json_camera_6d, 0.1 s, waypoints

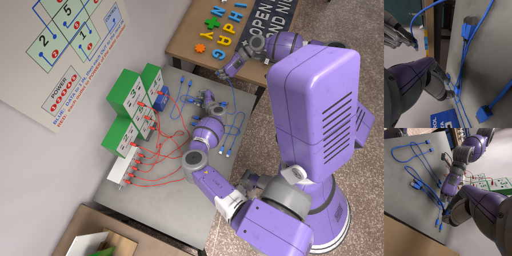R 142 -263 1125, -53 3 85, -47 82 -33, 3, tips 17 35 124, 16 60 126, 7 45 62, -10 44 55. L 28 -144 1179, -70 -5 71, -37 87 -32, 13, tips 15 -27 125, 15 -66 125, 6 -43 75, -10 -40 66. Base. Camera 1094, -1 -36 -93
{"right": {"position": [0.142, -0.263, 1.125], "rotation": [0.702, 0.575, 0.421, -0.474, 0.818, -0.327], "gripper": 0.003, "thumb": [0.017, 0.035, 0.124], "index": [0.016, 0.060, 0.126], "middle": [0.007, 0.045, 0.062], "ring": [-0.010, 0.044, 0.055]}, "left": {"position": [0.028, -0.144, 1.179], "rotation": [0.603, 0.487, 0.632, -0.375, 0.872, -0.315], "gripper": 0.013, "thumb": [0.015, -0.027, 0.125], "index": [0.015, -0.066, 0.125], "middle": [0.006, -0.043, 0.075], "ring": [-0.010, -0.040, 0.066]}, "base": [0.000, 0.000, 0.000]}

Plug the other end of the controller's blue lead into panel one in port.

{"right": {"position": [0.144, -0.263, 1.122], "rotation": [0.699, 0.580, 0.419, -0.481, 0.814, -0.326], "gripper": 0.000, "thumb": [0.018, 0.046, 0.121], "index": [0.018, 0.048, 0.123], "middle": [0.007, 0.045, 0.062], "ring": [-0.010, 0.044, 0.055]}, "left": {"position": [0.029, -0.147, 1.180], "rotation": [0.620, 0.446, 0.646, -0.308, 0.895, -0.323], "gripper": 0.012, "thumb": [0.015, -0.026, 0.125], "index": [0.014, -0.066, 0.125], "middle": [0.007, -0.043, 0.074], "ring": [-0.010, -0.040, 0.067]}, "base": [0.000, 0.001, 0.000]}
